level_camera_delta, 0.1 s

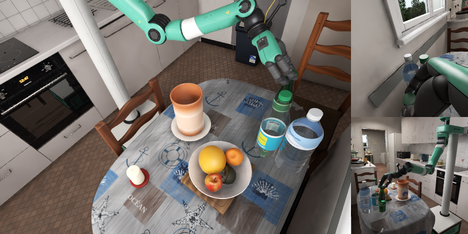R 327 463 545, 65 72 -25, -36 0 -93, 23, tips 21 35 153, 30 79 154, 5 79 154. Camera 748, -12 75 65, 99 15 0

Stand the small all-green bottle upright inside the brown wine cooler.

R488454500500501500485t504525493i500482494m501493497
